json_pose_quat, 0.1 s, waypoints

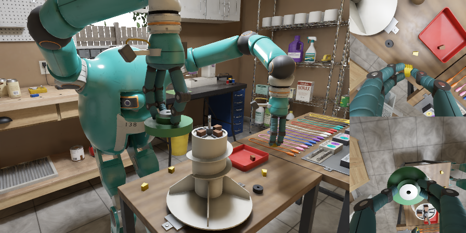R 625 -167 333, -1 0 -100, -100 0 1, 39, tips 0 -28 144, 12 27 146, -12 29 146. L 583 271 154, 0 0 -100, -69 73 0, 10, tips 0 14 146, 12 -14 147, -12 -12 147. Base. Camera 993 -393 459, -80 53 -29, 56 83 -3
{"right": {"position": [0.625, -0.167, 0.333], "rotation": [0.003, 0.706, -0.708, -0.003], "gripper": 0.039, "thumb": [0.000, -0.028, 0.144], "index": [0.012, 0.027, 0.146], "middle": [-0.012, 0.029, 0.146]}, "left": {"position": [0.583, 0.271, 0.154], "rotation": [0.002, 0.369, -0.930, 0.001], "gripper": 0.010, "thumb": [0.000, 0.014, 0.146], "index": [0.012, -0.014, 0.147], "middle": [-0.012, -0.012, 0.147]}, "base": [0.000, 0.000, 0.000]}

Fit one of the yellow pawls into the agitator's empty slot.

{"right": {"position": [0.624, -0.167, 0.334], "rotation": [0.001, 0.705, -0.709, -0.004], "gripper": 0.024, "thumb": [0.000, -0.001, 0.134], "index": [0.012, 0.004, 0.138], "middle": [-0.012, 0.003, 0.137]}, "left": {"position": [0.573, 0.225, 0.189], "rotation": [0.003, 0.319, -0.948, -0.003], "gripper": 0.000, "thumb": [0.000, 0.006, 0.143], "index": [0.012, -0.007, 0.145], "middle": [-0.012, -0.006, 0.145]}}
